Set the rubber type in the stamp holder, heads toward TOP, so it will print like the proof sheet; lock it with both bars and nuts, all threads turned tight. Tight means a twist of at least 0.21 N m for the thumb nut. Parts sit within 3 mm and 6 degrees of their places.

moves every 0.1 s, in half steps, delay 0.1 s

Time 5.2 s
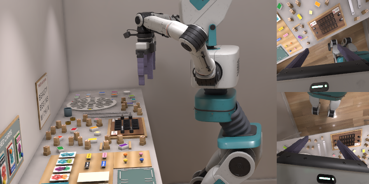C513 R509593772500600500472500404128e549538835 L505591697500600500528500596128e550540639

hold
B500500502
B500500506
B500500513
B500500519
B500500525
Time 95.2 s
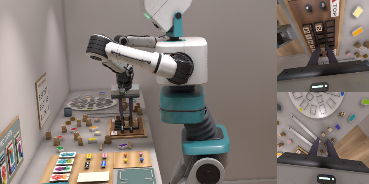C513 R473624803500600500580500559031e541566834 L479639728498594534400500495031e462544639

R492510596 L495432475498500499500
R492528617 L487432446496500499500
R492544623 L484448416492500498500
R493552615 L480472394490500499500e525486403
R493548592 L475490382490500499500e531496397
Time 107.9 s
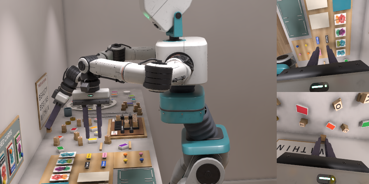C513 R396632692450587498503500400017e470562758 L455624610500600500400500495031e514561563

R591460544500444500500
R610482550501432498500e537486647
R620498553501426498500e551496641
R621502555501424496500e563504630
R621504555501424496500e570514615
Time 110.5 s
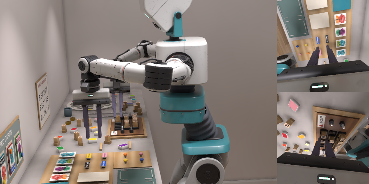C513 R470640725502587451600500504018e506571823 L455624610500600500400500495031e514560563

R500506500
hold
hold
R500502500500500500514
hold
hold
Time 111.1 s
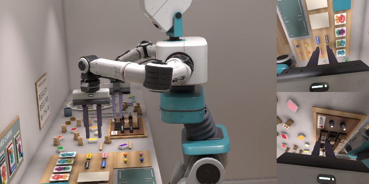C513 R470641725502587451600500505018e506571823 L455624610500600500400500495031e514560563

hold
R500496500
R500488500
R499476502
R500460508502500501500
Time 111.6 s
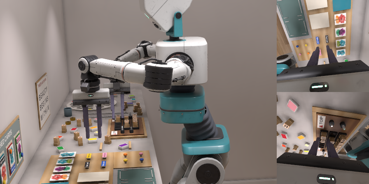C513 R470640725502587451600500504032e506571823 L455624610500600500400500495031e514561563

R502456528506502500500
R504466557510504501500
R504480585515504500500e551482526
R504492606521506500500e557480526
R504500618523508499500
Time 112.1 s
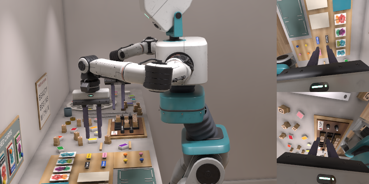C513 R470631738500590457600501502032e514566827 L455624610500600500400500495031e514561563

R505502623525506499500
R504502625525506499500
R504500625526508497500
R504504625526508497500
R504512625526506497500
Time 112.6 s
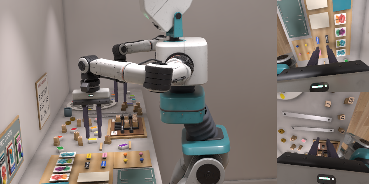C513 R472631771499598478600500495032e531566833 L455623610500600500400500495031e514561563

R505520616523506499500
R503526599521506498500
R503524574517504499500
R500516542511502499500
R499508516
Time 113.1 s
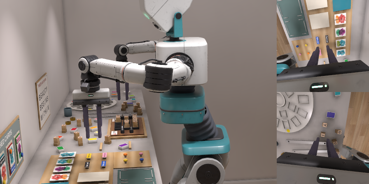C513 R473636800500600498599500489032e541568834 L455624610500600500400500495031e514561563

R498504506
hold
R500500500
hold
R500500500
R499504502502502501500
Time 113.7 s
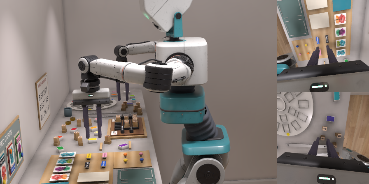C513 R473637802500600500599500489032e541568834 L455624610500600500400500495031e514561563

R499508504
R499508502
R501512502
R501520502
R499526502
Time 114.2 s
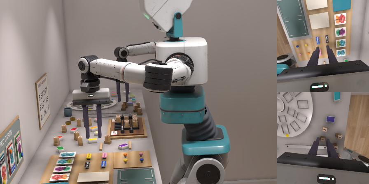C513 R473640803500600501599500488032e541569834 L455624610500600500400500495031e514561563

R498528499
R501526498
R500516500
R500508500500502500481
hold
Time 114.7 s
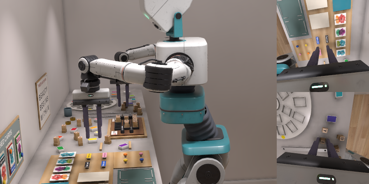C513 R473646803500600501599500488032e540569834 L455624610500600500400500495031e514561563

hold
hold
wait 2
R500496500500498500494
R500488500
R500466500e502490501
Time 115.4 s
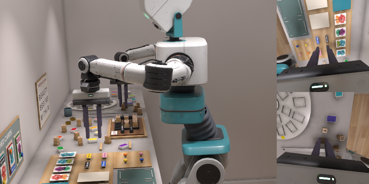C513 R473645803500600501599500488018e540569834 L455624610500600500400500495031e514561563

R501440498e502486499
R502426486e497488497
R504428466e485486495
R505444437501496498500
R507470406501494498500
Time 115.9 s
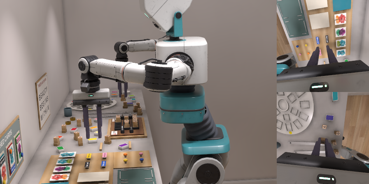C513 R473630799499600501599501488018e539566834 L455624610500600500400500495031e514561563

R509490386498494499500
R510498378498494499500
R510502376498492499500e407478468
R511502374498492499500e403474460
R511500374496494499500e398476444
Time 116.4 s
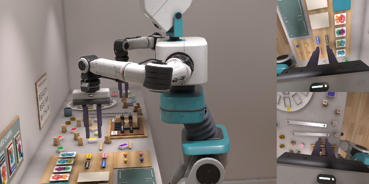C513 R476626765500600502600500495018e513560826 L455624610500600500400500495031e514561563

R510500376498494499500e396478431
R509502373498492499500e396480416
R509508373498492501500e403486406
R508514383498494501500e418492404
R508520398496494499500
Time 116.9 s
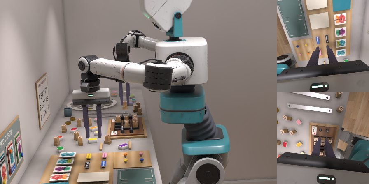C513 R479627730500600502600500502018e485554801 L455624610500600500400500495031e514561563

R506522425496496499500
R501516456
R499508481
hold
hold
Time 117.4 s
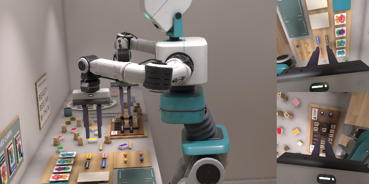C513 R480631716500600500600500504018e479556791 L455624610500600500400500495031e514561563

hold
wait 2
R499508502502498501500
R499518502
R500526500
R500532500
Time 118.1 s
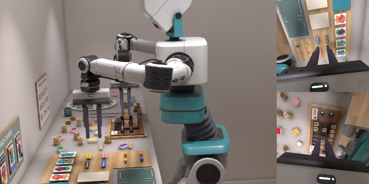C513 R480634716500600501600500505018e478558790 L455624610500600500400500495031e514561563

R500532500
R500526500
R500520500
R500516500
R500510500
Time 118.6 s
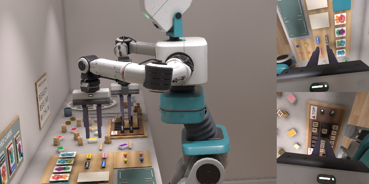C513 R480641717500600501600500505018e477562790 L455624610500600500400500495031e514561563

R500504500
hold
hold
R500502500500500500514
hold
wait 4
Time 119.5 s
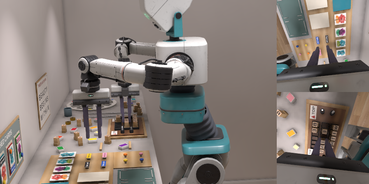C513 R480642717500600501600500505025e477562790 L455624610500600500400500495031e514561563

hold
hold
R500494500
R500488500
R498474499500498500500
R493456502500494500500
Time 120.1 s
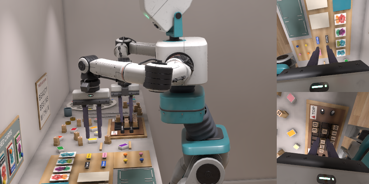C513 R480640717500600501600500506032e478561790 L455624610500600500400500495031e514561563

R479452506500482500500
R458466514500464500500e511480514
R435480522500444500500
R417492527500428500500
R408498529500418500500
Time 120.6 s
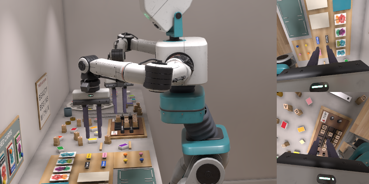C513 R468631720500600500592500539032e480558794 L455624610500600500400500495031e514561563

R405502530502414501500
R405500530501414502500e497508497
R406500528499416502500e496502493
R405504530499416502500
R403510529499414502500
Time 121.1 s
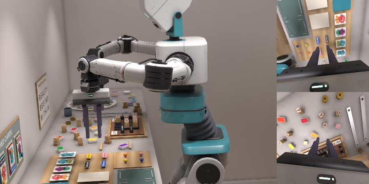C513 R445631728500600500543500590032e479560794 L455624610500600500400500495031e514561563

R410516527499420502500
R424524523501430502500
R442524518501448502500
R466518509499470502500
R485510502499486502500
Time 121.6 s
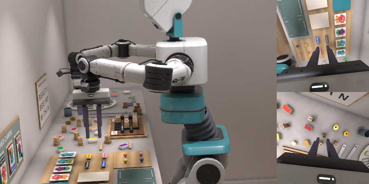C513 R422636735501600500474500597032e476566787 L455624610500600500400500495031e514561563

R496504501
hold
hold
R500514500502498501500e502496501
R500528500
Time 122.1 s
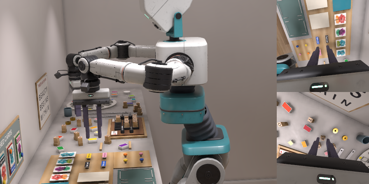C513 R421638735500600501470499595032e475566787 L455623610500600500400500495031e514561563

R500534500
R502536501
R500526500
R500514500500498500481
hold
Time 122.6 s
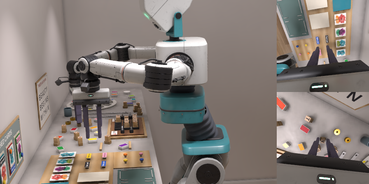C513 R421646735500600501469499595032e475570786 L455624610500600500400500495031e514561563

hold
hold
hold
hold
hold
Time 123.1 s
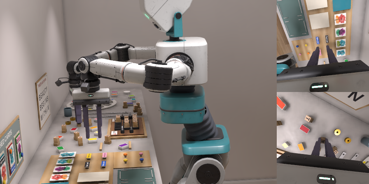C513 R421646735500600501469499595018e475570786 L455624610500600500400500495031e514561563

R500494500500500500494
R500482500
R500456500500502500500
R502436499500504500500
R511428497500512500500
R525432493500526500500e507462511
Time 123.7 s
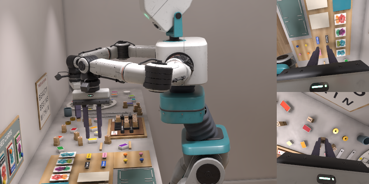C513 R421635735500600501471499596018e476564787 L455624610500600500400500495031e514561563

R543452488498544499500e508468515
R558476482499562498500e514480523
R567492480501572498500
R571500478501576498500
R571500478500580500500
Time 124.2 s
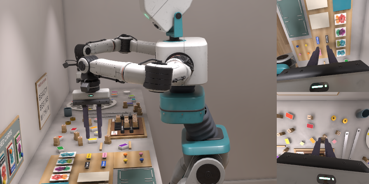C513 R436626731500600501524499597018e479559793 L455624610500600500400500495031e514561563

R571500478498580499500e509488513
R573500478499580498500e507488511
R573502478499580498500e505486504
R571506478500578500500
R569512479501576498500 L500500500
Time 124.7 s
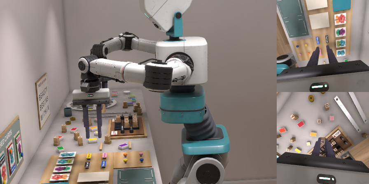C513 R456626725499600500584501554018e481555795 L455624610500600500400500495031e514561563

R562518483499568498500
R550522486499556498500
R532516491500536500500
R514510494500516500500
R505504497500506500500
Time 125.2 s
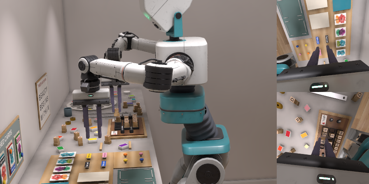C513 R469631721499600500600501508018e481556795 L455624610500600500400500495031e514561563

hold
hold
hold
hold
R500508500501500498500
R500518500
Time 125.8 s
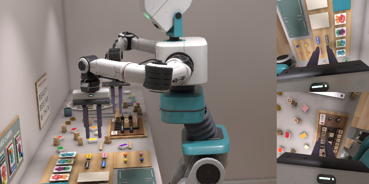C513 R470631721500600500600500505018e480556794 L455624610500600500400500495031e514561563

R500528500
R500532500
R502532501
R500528500e498508499
R500520500
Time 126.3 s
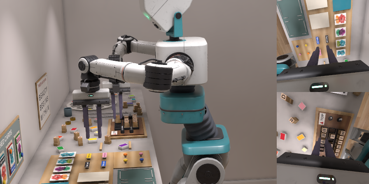C513 R470640721500600501600500505018e479560794 L455624610500600500400500495031e514561563

R500514500
R500510500
R500506500
hold
hold
R500502500500500500514
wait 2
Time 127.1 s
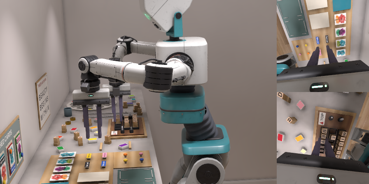C513 R470642721500600501600500505018e479561794 L455624610500600500400500495031e514561563

hold
hold
hold
R500496500
R500490500
R499474502
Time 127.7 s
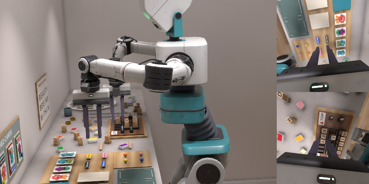C513 R470642721500600501600500505032e479561794 L455624610500600500400500495031e514561563

R502458507
R506454523
R513462548
R519476575
R524490599500502500500e573496589
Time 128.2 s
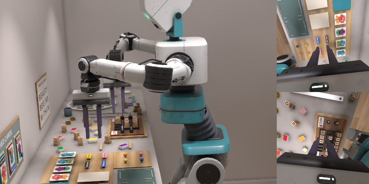C513 R471632726500600501600500505032e484557800 L455624610500600500400500495031e514561563

R530500614
R533500619
R533500619501502498500
R531500620
R531502620502502501500
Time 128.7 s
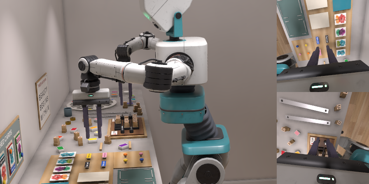C513 R480631757500600499600500503032e511560825 L455624610500600500400500495031e514561563

R531502620
R531504620502502499500
R531510620
R527518612
R523526597
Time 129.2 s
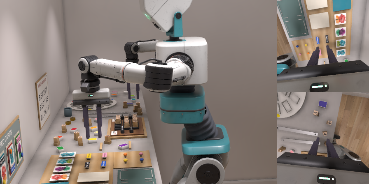C513 R488632790500600499600500502032e549568835 L455624610500600500400500495031e514561563

R518524572e555516490
R511516541502502501500
R503508518
hold
R499500502
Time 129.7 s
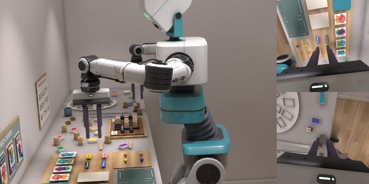C513 R493637806500600500600500501032e563572833 L455624610500600500400500495031e514561563

hold
hold
R499514502
R499528502
R499534502
R499536502
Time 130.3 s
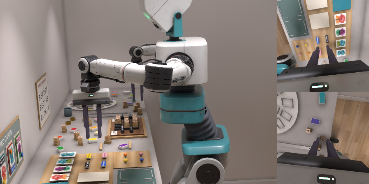C513 R493640807500600500600500501032e563572833 L455624610500600500400500495031e514561563

R499526502500498500500
R500514500500498500481
R500506500500500500500
hold
hold
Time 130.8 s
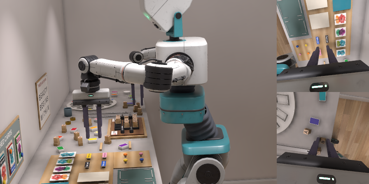C513 R493646807500600500600500502032e562571833 L455624610500600500400500495031e514561563

hold
hold
R500498500
R500490500500500500494
R500478500
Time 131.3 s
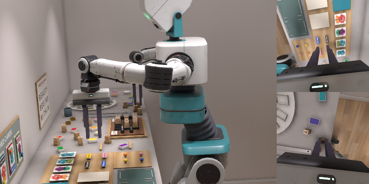C513 R493646807500600500600500502018e562571833 L455624610500600500400500495031e514561563

R499452498
R498428493
R491424474
R480434450
R468460419
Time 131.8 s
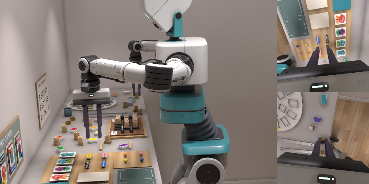C513 R490628801500600500600500502018e557570834 L455624610500600500400500495031e514561563

R463486395
R462498382498498499500e380466491
R466500377e376460481
R474500373498498501500
R480502371
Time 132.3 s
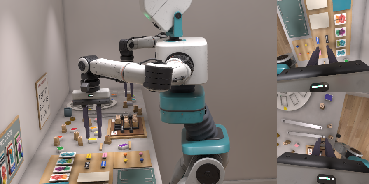C513 R481626769500600501600500503018e523560830 L455624610500600500400500495031e514560563

R486504373498498501500
R492510374e381476422
R497518386498498499500e398480421
R500522404
R502520438
